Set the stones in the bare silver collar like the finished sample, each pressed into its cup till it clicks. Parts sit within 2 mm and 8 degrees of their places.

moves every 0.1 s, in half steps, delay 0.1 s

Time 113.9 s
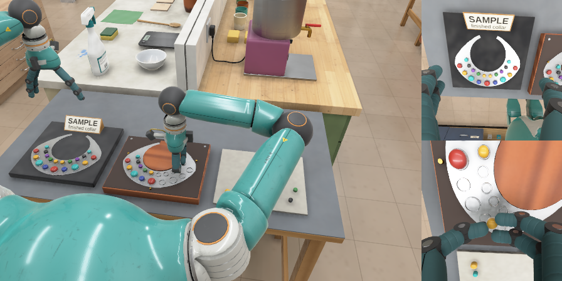C543 R473676411500600500503500600004t500487629i512512631m488506630e543623395 L387633445500600500599500486126t500575645i512426647m488426647e339597393

R452516493
R474512495500500500500
R489510497
R498506501
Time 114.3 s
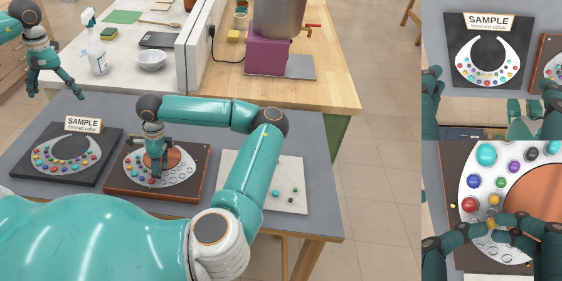C543 R463679409500600500503500600004t500487629i512512631m488506630e537625398 L387633445500600500599500486126t500575645i512426647m488426647e339597393

hold
hold
hold
R502510501
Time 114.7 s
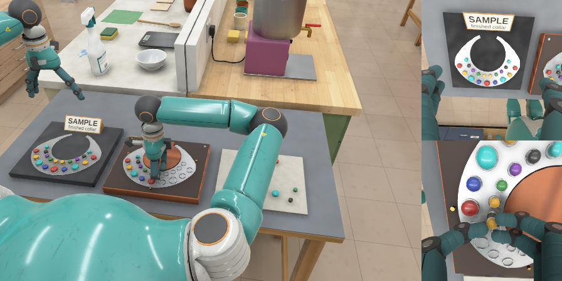C543 R463680409500600500503500600004t500487629i512512631m488506630e537625398 L387633445500600500599500486126t500575645i512426647m488426647e339597393

R503518503
R502516501
R500510500
R500506500
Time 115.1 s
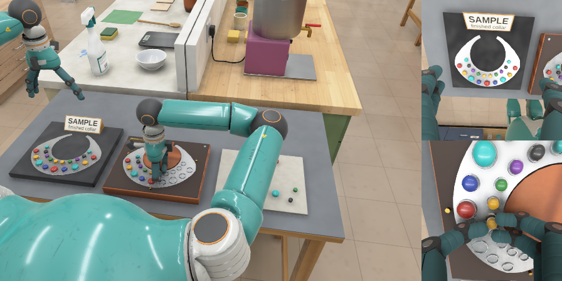C543 R464683410500600500503500600004t500487629i512512631m488506630e537627398 L387633445500600500599500486126t500575645i512426647m488426647e339597393

R500502500
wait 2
Ri500499500
Rt500500501i500499500
Rt500498500i500502500m500502500
Rt500497500i500503500m500503500
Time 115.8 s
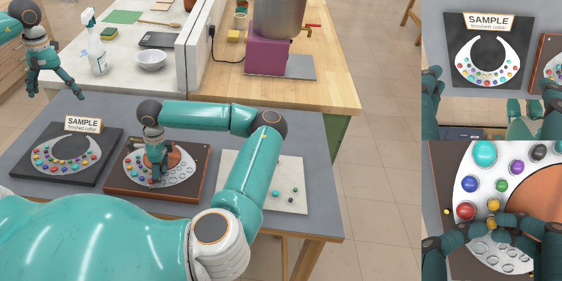C543 R464683410500600500503500600004t500487630i512512631m488506630e537627398 L387633445500600500599500486126t500575645i512426647m488426647e339597393

Rt500496500i500504500m500504500
hold
Rt500499500i500501500m500505500
Ri500499500
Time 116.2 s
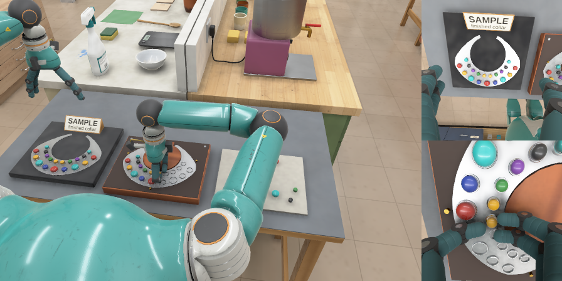C543 R464683410500600500503500600012t500484630i512515631m488510630e537627398 L387633445500600500599500486126t500575645i512426647m488426647e339597393

R500494500t500501500
R500484500
R498482507
R494490521m500501500e490488503
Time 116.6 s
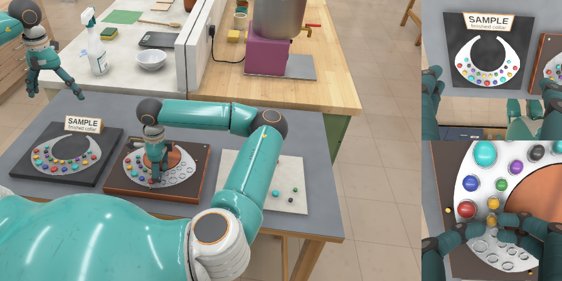C543 R464681410500600500503500600012t500484629i512514631m488513630e537626398 L387633445500600500599500486126t500575645i512426647m488426647e339597393

R492500523
R495508512
R499516502
R500522500
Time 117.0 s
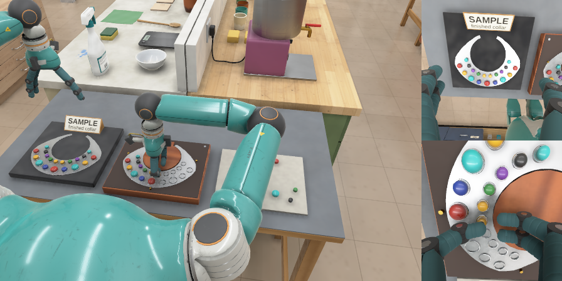C543 R463681413500600500503500600012t500485629i512514631m488514630e536625399 L387633445500600500599500486126t500575645i512426647m488426647e339597393

R500526500
hold
Rt500498505
Rt500497506
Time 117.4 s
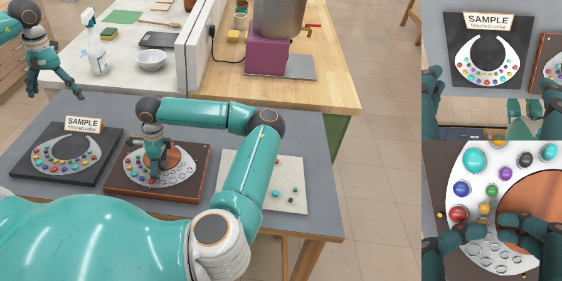C543 R463682413500600500503500600011t500486625i512514631m488514630e536626399 L387633445500600500599500486126t500575645i512426647m488426647e339597393

Rt500497507
R502506506t500494508i500502500m500502500
R502488506t500493509
R509476503t500493507
R521470502t500495504
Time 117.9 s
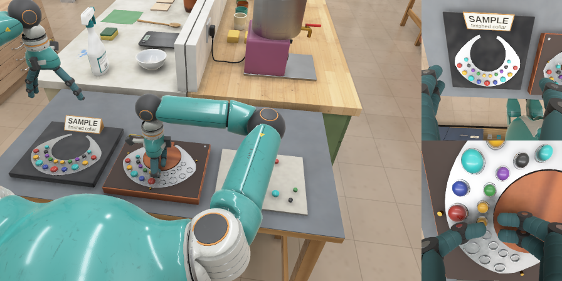C543 R463680413500600500503500600017t500482632i512516631m488516630e536625398 L387634445500600500599500486126t500575645i512426647m488426647e339597393

R545472505t500501498
R572480510t500503496
R594490514
R609496516e585492443
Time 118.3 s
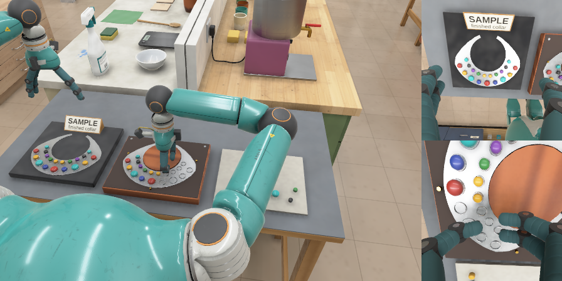C543 R475675415500600500503500600018t500481631i512516631m488516630e549623392 L387633445500600500599500486126t500575645i512426647m488426647e339597393

R613498517t500501499
R613500517
R613502517
R616500518500500500500
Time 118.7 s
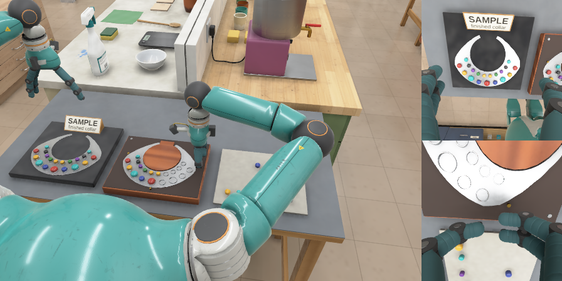C543 R500675419500600500503500600016t500482630i512516631m488516630e565622378 L387633445500600500599500486126t500575645i512426647m488426647e339597393

R613508517
R615522516
R607534516e535502448
R596540515e525500457
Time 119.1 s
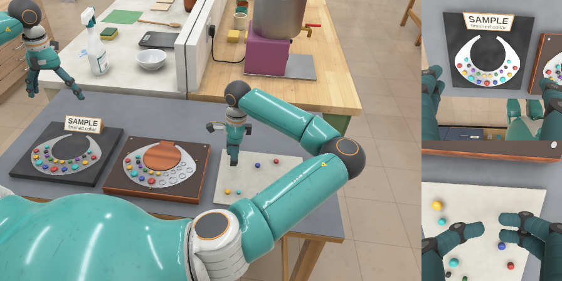C543 R526678422500600500503500600016t500482630i512516631m488516630e575623364 L387633445500600500599500486126t500575645i512426647m488426647e339597393

R574536511
R550526508
R526514505
hold
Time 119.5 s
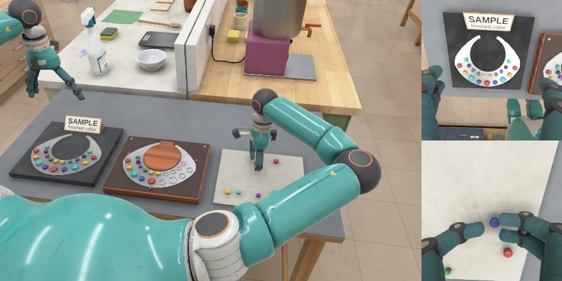C543 R540685424500600500503500600016t500482630i512516631m488516630e578624360 L387633445500600500599500486126t500575645i512426647m488426647e339597393

hold
hold
hold
R498512501
R498522499
